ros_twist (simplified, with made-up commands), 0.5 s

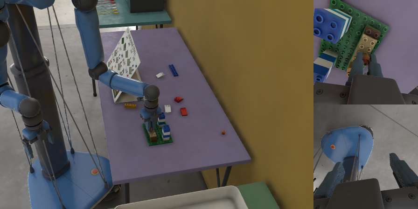R 229 -231 929, 0 0 -100, 0 -100 0, 94. L 438 251 819, 0 -1 -100, -38 -92 0, 14. Base. Camera 1148 -680 1969, -45 62 -65, 79 62 4

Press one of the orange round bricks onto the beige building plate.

right_twist: {linear: {x: 0.000, y: 0.000, z: 0.000}, angular: {x: 0.00, y: 0.00, z: 0.00}}
right_gripper: {position: 0.094}
left_twist: {linear: {x: 0.002, y: 0.000, z: -0.016}, angular: {x: 0.00, y: 0.00, z: 0.00}}
left_gripper: {position: 0.000}
cmd_vel: {linear: {x: 0.000, y: 0.000}, angular: {z: 0.000}}
